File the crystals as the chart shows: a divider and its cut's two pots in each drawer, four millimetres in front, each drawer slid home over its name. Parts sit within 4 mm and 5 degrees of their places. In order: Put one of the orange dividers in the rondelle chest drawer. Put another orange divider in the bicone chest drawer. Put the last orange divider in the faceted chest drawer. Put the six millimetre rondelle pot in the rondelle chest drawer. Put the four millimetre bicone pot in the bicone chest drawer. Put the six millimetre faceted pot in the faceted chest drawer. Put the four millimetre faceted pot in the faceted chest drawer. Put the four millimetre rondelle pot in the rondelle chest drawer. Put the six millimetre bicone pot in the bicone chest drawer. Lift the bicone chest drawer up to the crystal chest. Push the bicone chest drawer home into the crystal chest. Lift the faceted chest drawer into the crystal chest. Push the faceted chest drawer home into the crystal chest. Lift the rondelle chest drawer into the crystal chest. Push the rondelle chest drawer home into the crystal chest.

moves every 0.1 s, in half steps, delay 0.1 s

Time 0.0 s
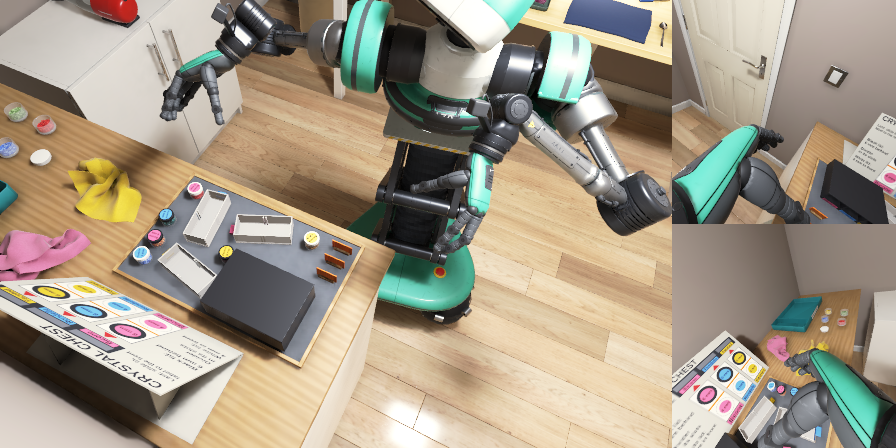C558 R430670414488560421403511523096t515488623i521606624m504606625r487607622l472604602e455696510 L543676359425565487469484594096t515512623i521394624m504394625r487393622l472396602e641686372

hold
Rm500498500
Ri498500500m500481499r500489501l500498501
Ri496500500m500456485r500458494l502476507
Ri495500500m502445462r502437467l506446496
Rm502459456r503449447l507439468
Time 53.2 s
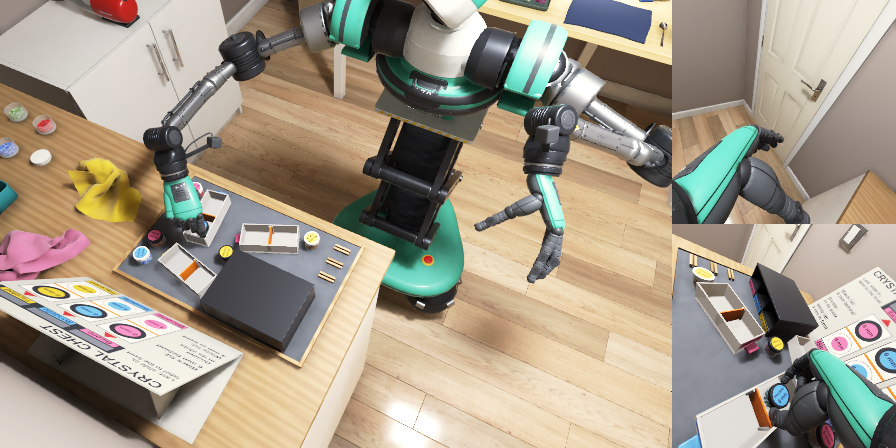C558 R420738392498600499533500405023t515520625i515573626m506544568r490541559l478541554e442697492 L574676343437565457433484573096t515512623i521394624m504394625r487393622l472396602e661681397

Rm500500502l500500502
Rm500501501r500500502l500500502
R500498500
R500488500
R500474504t500499500i500501500l501499501
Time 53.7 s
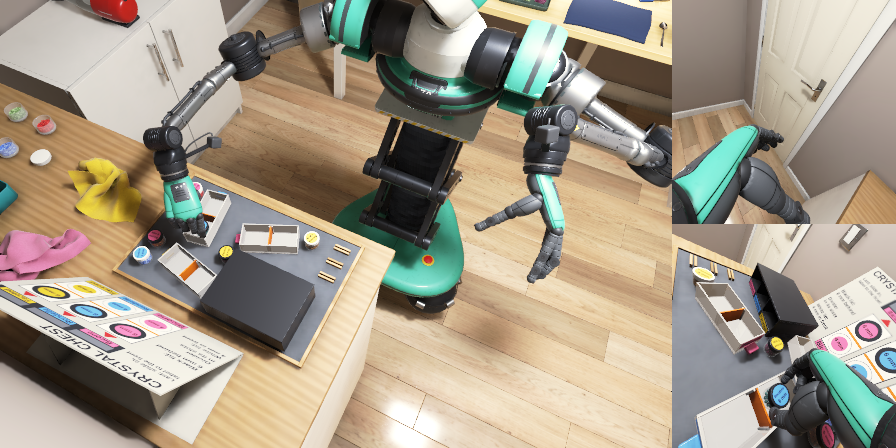C558 R420738392498600499533500405023t515520625i515573626m506544571r490540564l478540557e442697492 L574676343437565457433484573096t515512623i521394624m504394625r487393622l472396602e661681397

R495458522m500500501r500500501
R487450545t500498500i500502500m500500502l501500501
R478464572t500498500r500500502l500500501e490468565
R474484592m500500502l500500502
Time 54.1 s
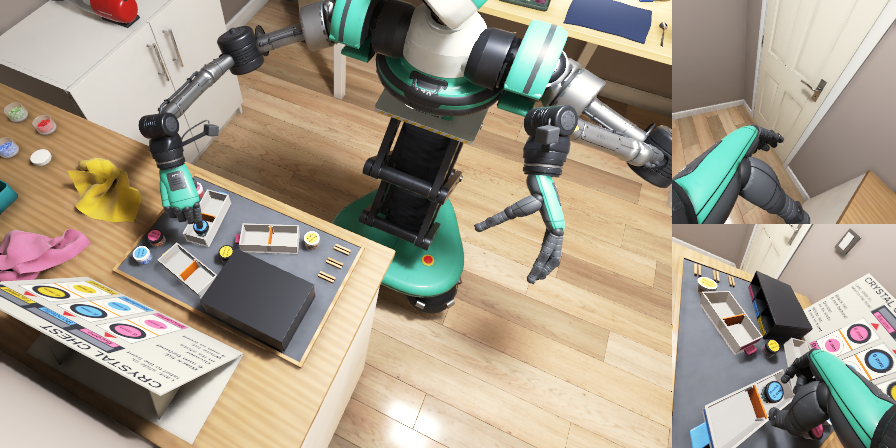C558 R419730397498600499533500405024t515520625i515574626m506544572r490540565l479540558e441694496 L574676342437565457433484573096t515512623i521394624m504394625r487393622l472396602e661681397

R473498597t501497500i500502500
R476502587499500497500
R481508562t500498500i500502500
R487516536
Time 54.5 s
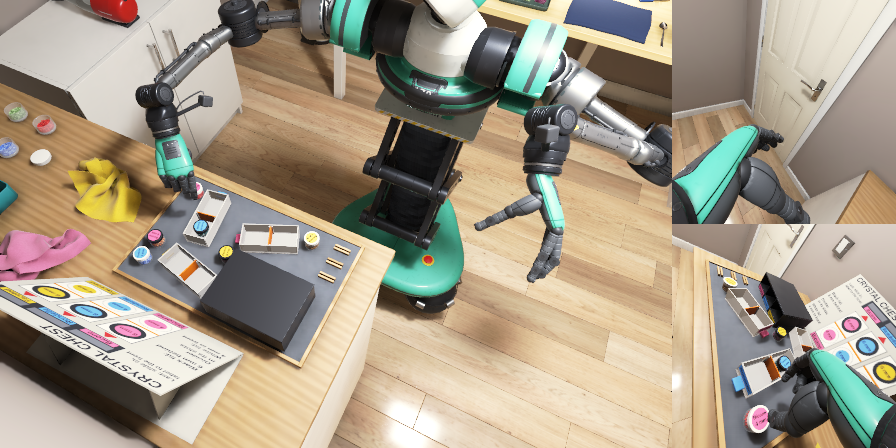C558 R414728416498600498532499405028t515517625i515577626m506544574r490540566l478540559e440686513 L574676343437565457433484573096t515512623i521394624m504394625r487393622l472396602e661680398

R495516518
R499510506
R499504502
R500502500
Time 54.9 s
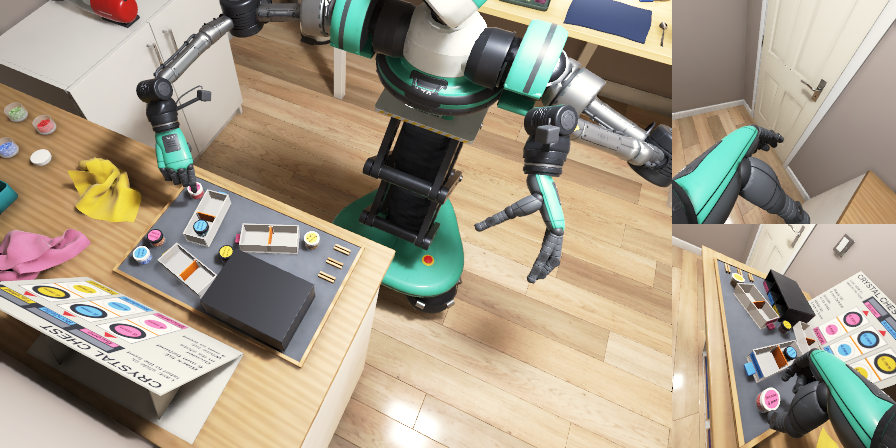C558 R412731421499600498533499405029t515516625i515578626m506544574r490540566l478540560e441684518 L574676342437565457433484573096t515512623i521394624m504394625r487393622l472396602e661680398

hold
hold
hold
R500506500501500498500
R500514500
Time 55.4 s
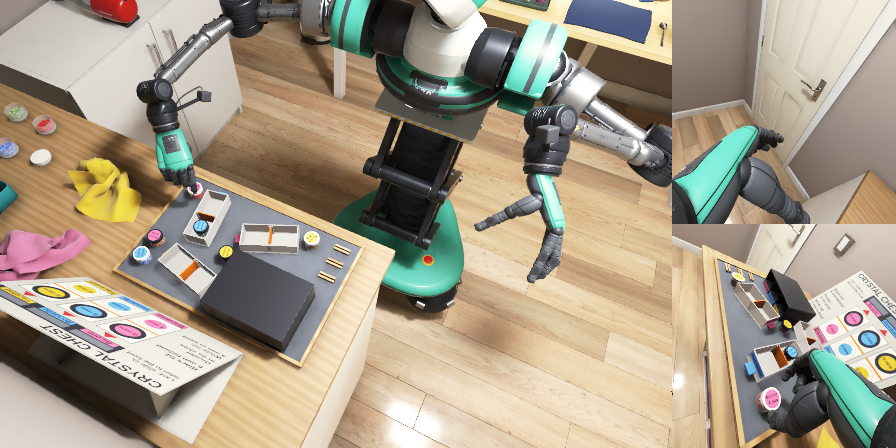C558 R412732421499600499532499405029t515516625i515578626m506544574r490540566l478540560e441684517 L574676343437565457433484573096t515512623i521394624m504394625r487393622l472396602e661680398

R500524500
R500528500
R500526500
R500518500
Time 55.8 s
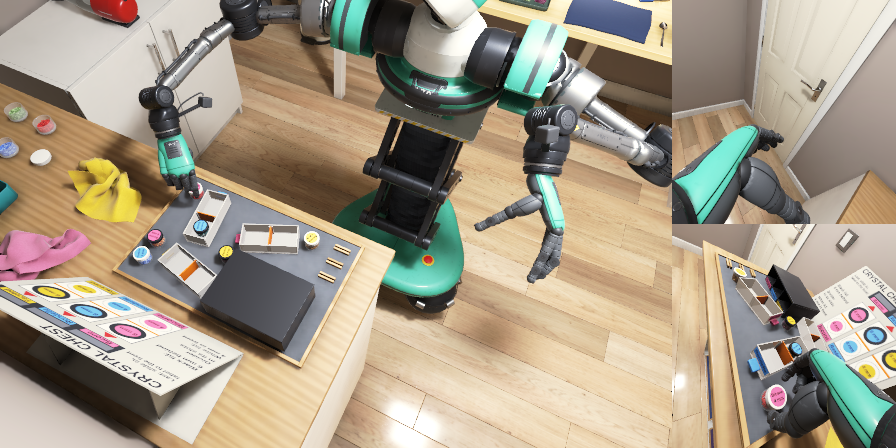C558 R412737421500600499532499405029t515516625i515578626m506544574r490540566l478540560e441685517 L574676343437565457433484573096t515512623i521394624m504394625r487393622l472396602e661680398

R500510500
hold
hold
Rt500504500i500497500
Rt500506500i500494500
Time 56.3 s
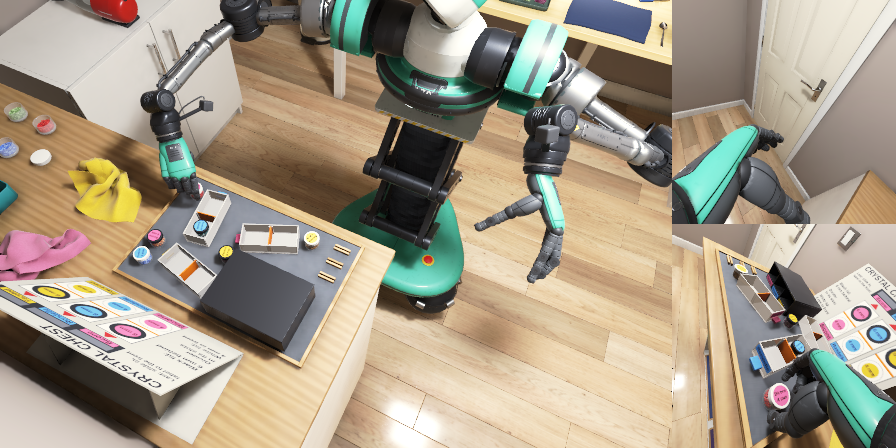C558 R412739421500600499532499405029t515516625i515578626m506544574r490540566l478540560e441686517 L574676343437565457433484573096t515512623i521394624m504394625r487393622l472396602e661680398

Rt500506500
Rt500505500i500494500
Rt500505500i500494500
Rt500505500i500494500
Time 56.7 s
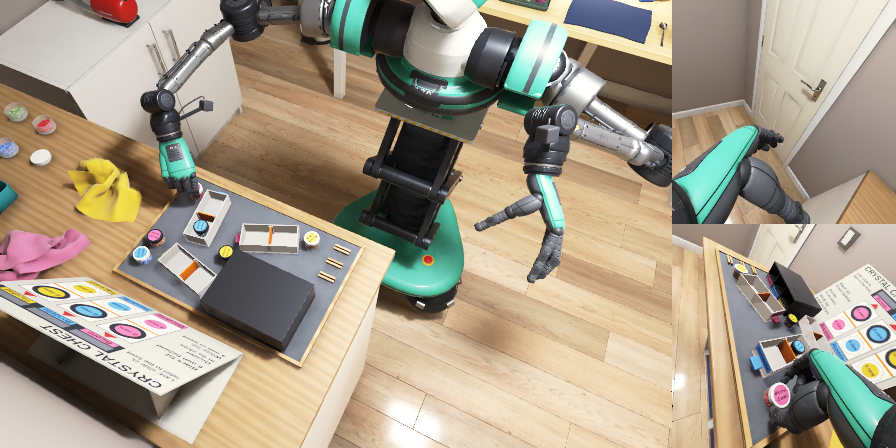C558 R412739421500600499532499405019t515523625i515571626m506544574r490540566l478540560e441686517 L574676343437565457433484573096t515512623i521394624m504394625r487393622l472396602e661680398

Rt500502499i500497499
Rt500506498i500493498m500500498r500500498l501500499
R499498502t501508498i501491498m500500497r500500497l501500497
R500488500t501509498m500500497
R501474498m500500497r500500497l501500497
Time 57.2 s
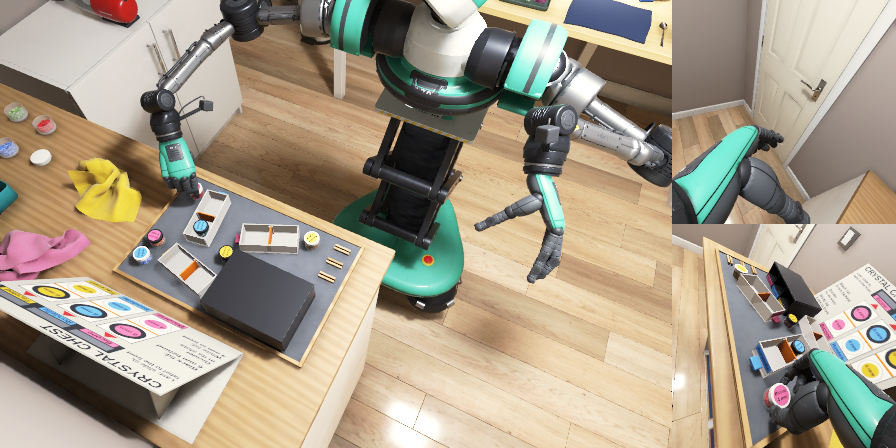C558 R412739421500600499532499405018t515523624i515569625m506544572r490540565l479540558e441686517 L574676343437565457433484573096t515512623i521394624m504394625r487393622l472396602e661680398

R507452495500496500500m500500497r500500497l500500498
R516438488500494500500m500500497l500500498
R536442471502486501500m500500497r500500497l500500498
R554458454502480501500
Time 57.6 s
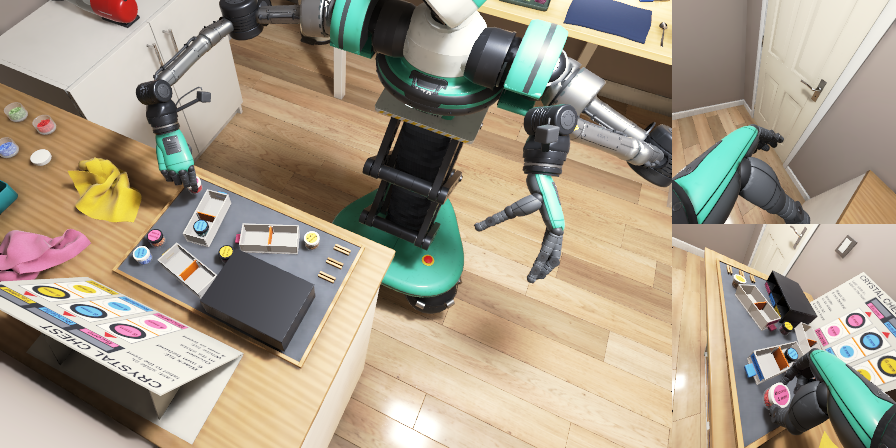C558 R413730420500600499535499406018t515524624i515569626m506544569r490540561l479540555e441685516 L574676343437565457433484573096t515512623i521394624m504394625r487393622l472396602e661680398

R568476441500474500500m500500497r500501497l500501498
R575490436501470498500e499524438
R578496435501470498500
R580496434500470500500t500508499m500501498r500501499l500501499
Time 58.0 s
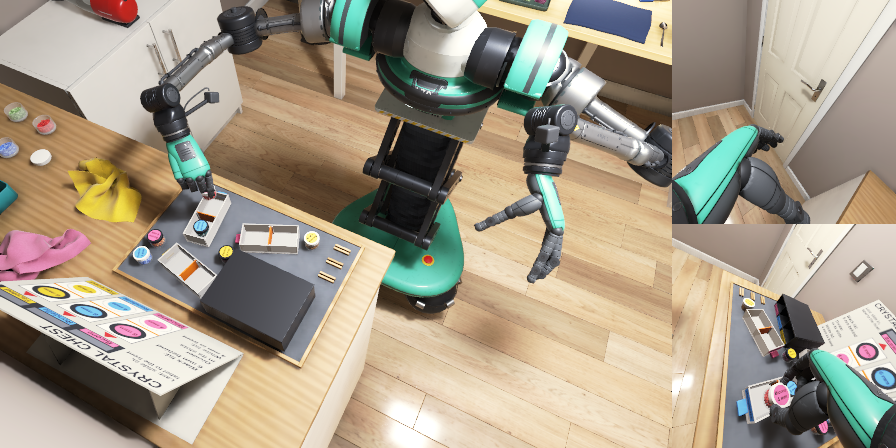C558 R427724409500600500551500414018t515524624i515569626m506544565r490540558l478541553e440690505 L574676343437565457433484573096t515512623i521394624m504394625r487393622l472396602e661680398

R580498434500470500500
R578500435498470499500
R572502441498472499500r500502499
R561504449500476500500
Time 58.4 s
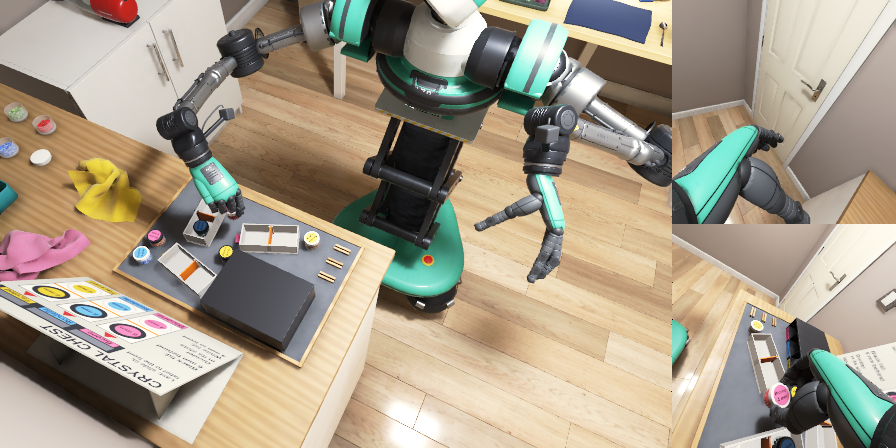C558 R444724394500600500569500427018t515524624i515569626m506545563r490541557l478542552e442695489 L574676343437565457433484573096t515512623i521394624m504394625r487393622l472396602e661680398

R543510466500484500500
R524514481497492501500
R510514494
R503510499500498500500
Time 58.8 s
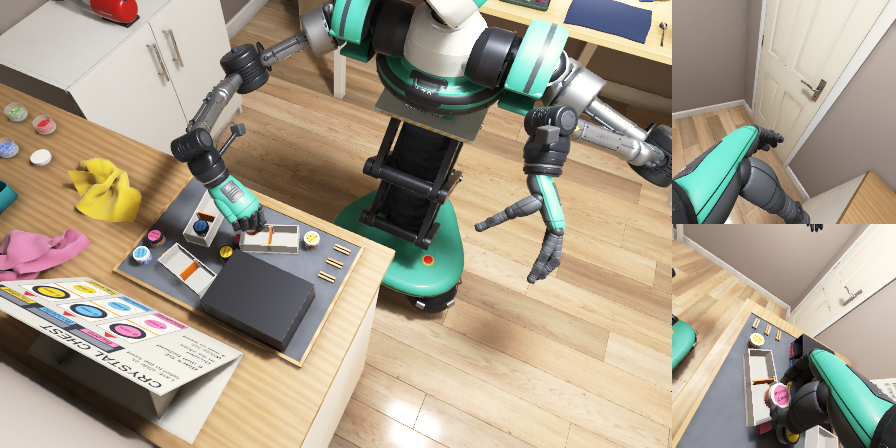C558 R453726386500600499577500437018t515524624i515569626m506545563r490543556l478542552e445697479 L574676342437565457433484573096t515512623i521394624m504394625r487393622l472396602e661680398

hold
hold
hold
R499500502
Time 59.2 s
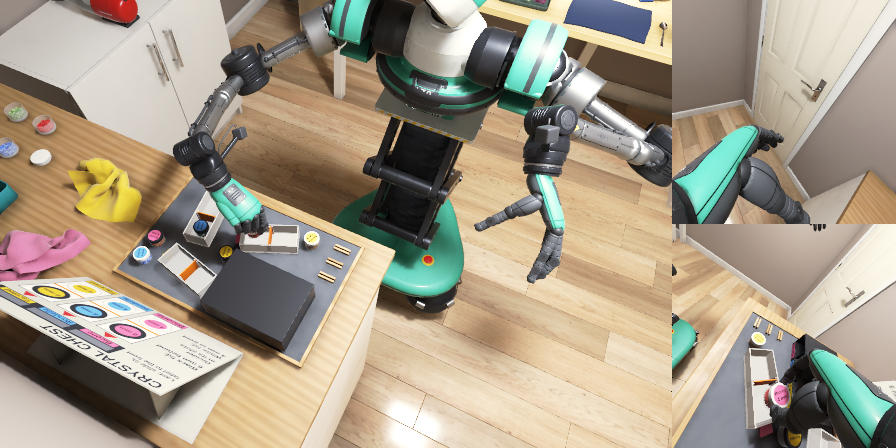C558 R454727386500600499578500438018t515524624i515569626m506545563r490543556l478542552e445697479 L574676342437565457433484573096t515512623i521394624m504394625r487393622l472396602e661680398

R499502502
R499508502
R501516503499502502500
R501526503
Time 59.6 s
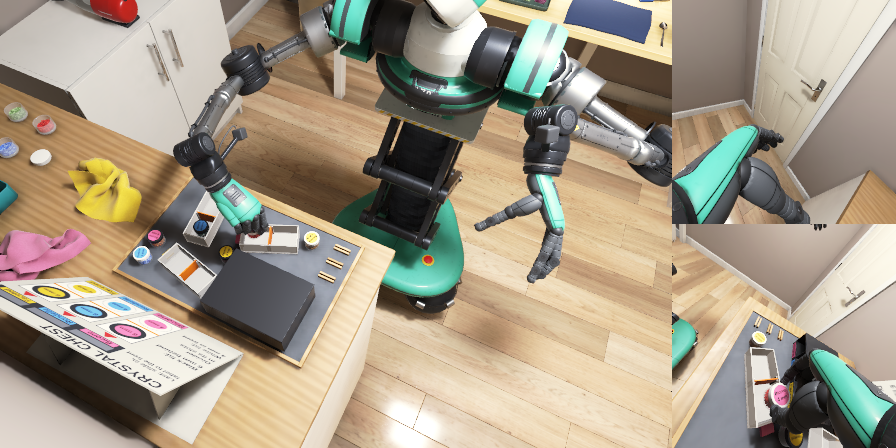C558 R454728386499600499578500437018t515524624i515569626m506545563r490543556l478542552e445698479 L574676343437565457433484573096t515512623i521394624m504394625r487393622l472396602e661680398

R501532503
R500532500
R500528500
R502522501e498502504
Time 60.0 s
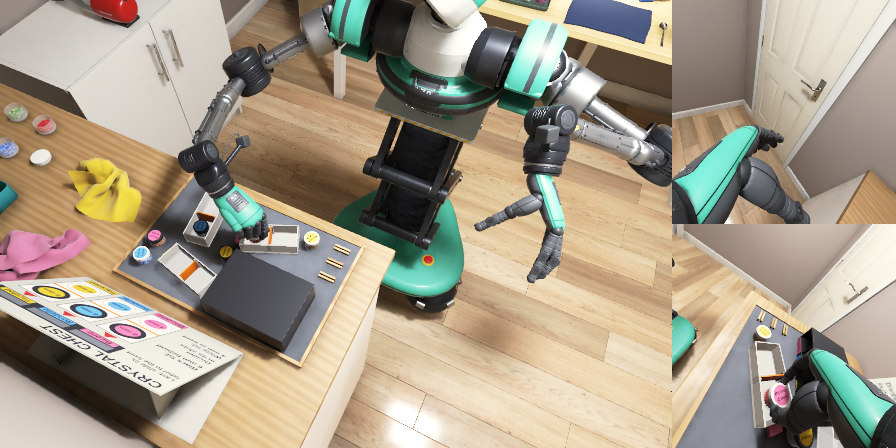C558 R454735386499600499577500437018t515524624i515569626m506545563r490543556l478542552e445700481 L574676343437565457433484573096t515512623i521394624m504394625r487393622l472396602e661680398

R500516500t501506499i500494499
Rt500502500i500498500
Rt500499500i500501500
R502500501t500499500
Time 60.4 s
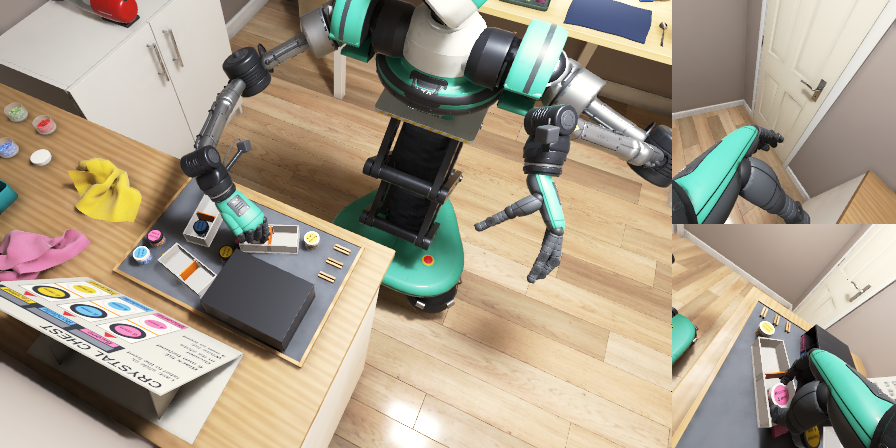C558 R454738386499600499578500437019t515523625i515570626m506545563r490543556l478542552e445700481 L574676343437565457433484573096t515512623i521394624m504394625r487393622l472396602e661680397

Rt500498500i500502500
Rt500498500i500502500
Rt500497500i500502500
hold
Rt500499500
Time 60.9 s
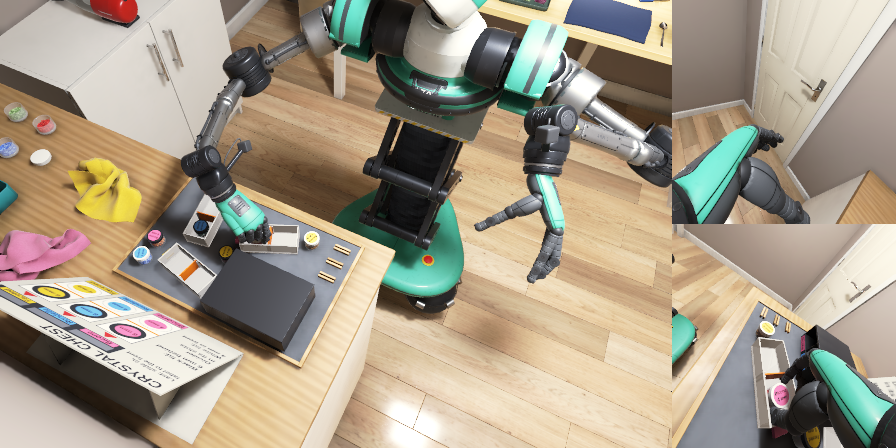C558 R454738387499600499578500437023t515520625i515573626m506545563r490543556l478542552e445700481 L574676342437565457433484573096t515512623i521394624m504394625r487393622l472396602e661680397

hold
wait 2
R500486500
R498472499498502499500t500499500i500501500
R493456496498510499500m500499503r500499502l500500502
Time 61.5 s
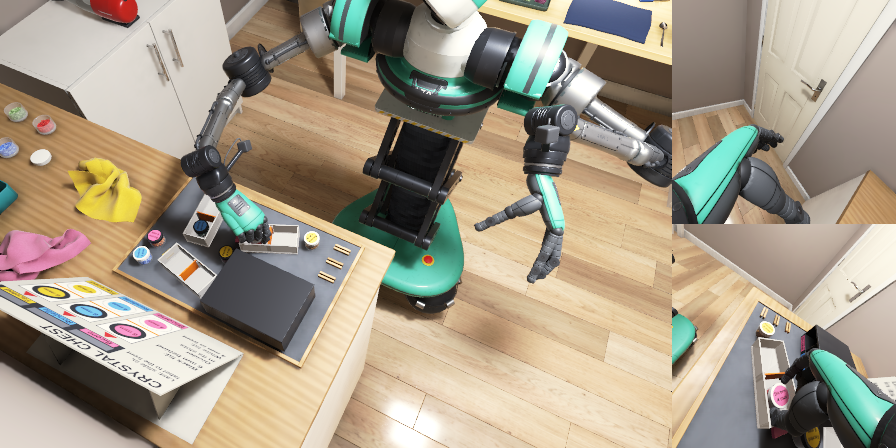C558 R454737386499600499578500437024t514520625i515573626m506545563r490543556l478542552e445700481 L574676342437565457433484573096t515512623i521394624m504394625r487393622l472396602e661680397

R489450494500522500500m500499506r500498504l501498503
R485460490500530500500m500499507r500499503l500499502
R480478487500536500500i500501500m500500506r500497504l501498503
R480488487501538498500m500500505r500498504l501498503
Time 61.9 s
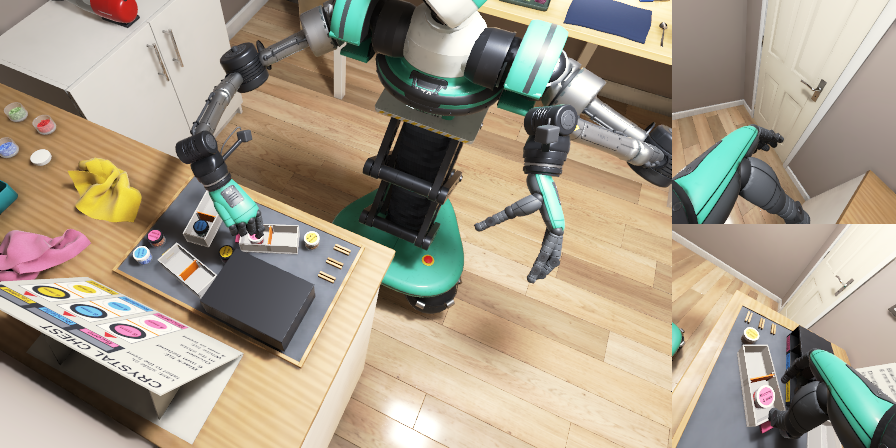C558 R452728385499600499568500427025t514519625i515574626m506544569r490541560l478540554e444697482 L574676343437565457433484573096t515512623i521394624m504394625r487393622l472396602e661680398

R480488487501538498500t501499500l501498503
R480488487498538499500r500500502l500500502
R480488487497538501500i500501500m500500501r500500502
R480490487500538500500t500499500l500500501
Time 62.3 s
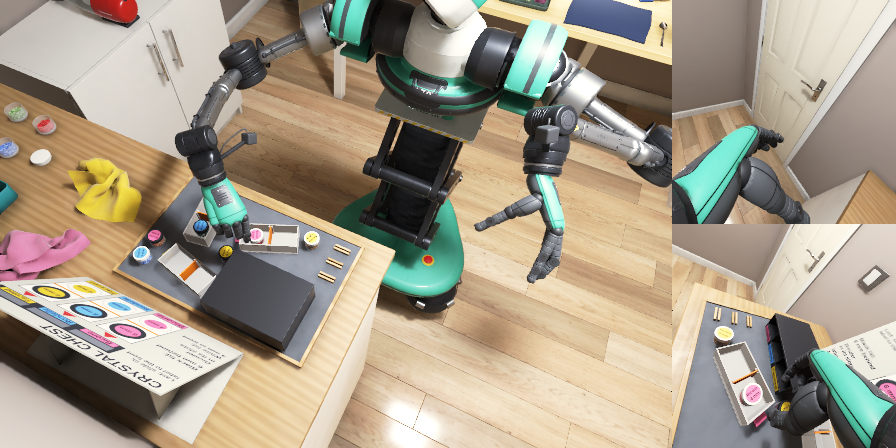C558 R447726382500600499545499411026t515519625i515575626m506543574r490539564l479538558e443697484 L574676342437565457433484573096t515512623i521394624m504394625r487393622l472396602e661680398

R481490485500538500500t500499500r500501501l500500501
R481488485498538499500r500501501l500500501e496488503
R480488487498540499500t500498500i500501500
R480488487499540502500
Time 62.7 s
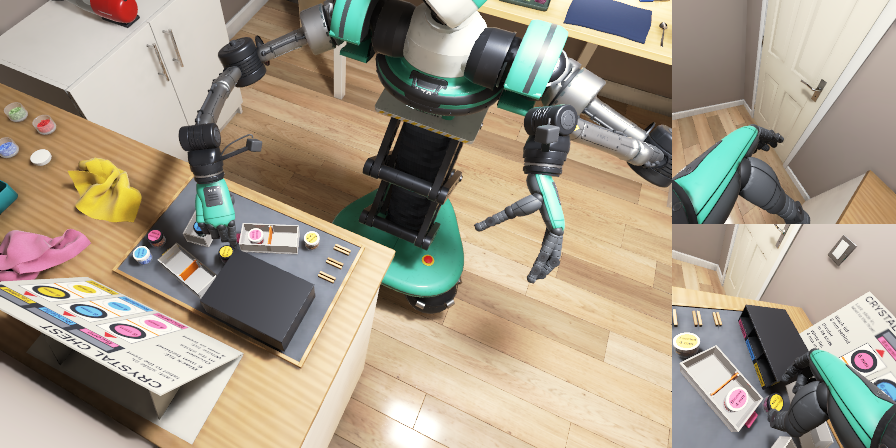C558 R443723379501600499518499402027t515518625i515576626m506543574r491540565l479539559e443695485 L574676342437565457433484573096t515512623i521394624m504394625r487393622l472396602e661680398

R482494488499538502500i500501500
R482512488500534500500
R485534490500528500500
R490542493500518500500
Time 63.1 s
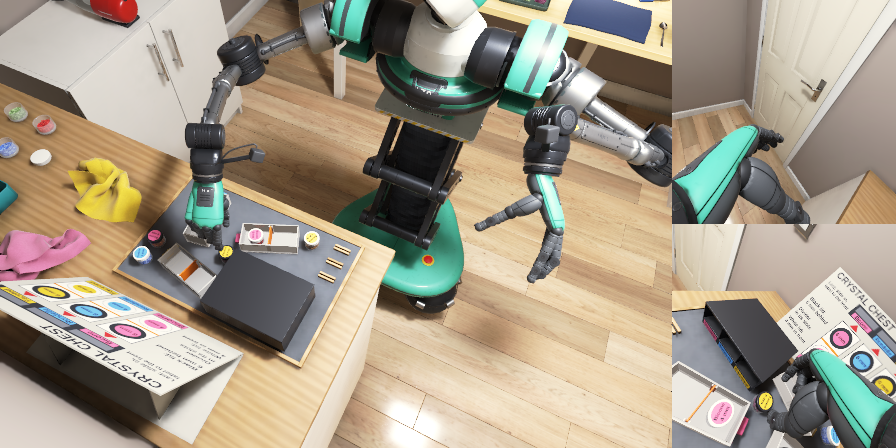C558 R439723376500600498490498401029t515516625i515577626m506543574r491540566l479539559e443694484 L574676343437565457433484573096t515512623i521394624m504394625r487393622l472396602e661680398

R497536496
R500526500500502500500
R501514503
R499506502
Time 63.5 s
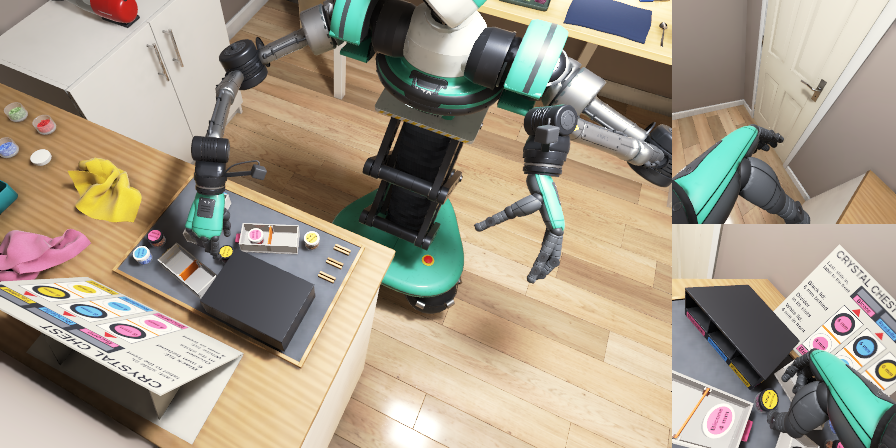C558 R437731375501600498482498402029t515516625i515577626m506543574r491540566l479539559e444697484 L574676342437565457433484573096t515512623i521394624m504394625r487393622l472396602e661680398

R500502500
hold
hold
hold
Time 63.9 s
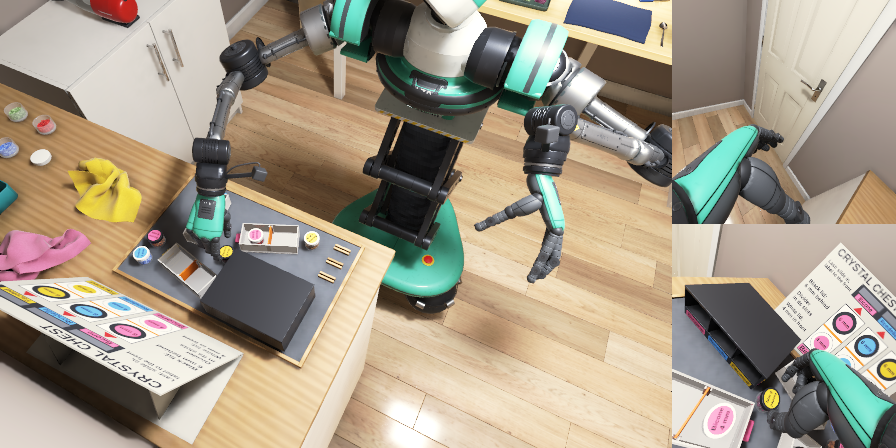C558 R438732375500600498482498402029t515516625i515577626m506543574r491540566l479539559e444697484 L574676342437565457433484573096t515512623i521394624m504394625r487393622l472396602e661680398

R502506501499500502500
R502514501
R502524501501500503500
R500528500
R500526500
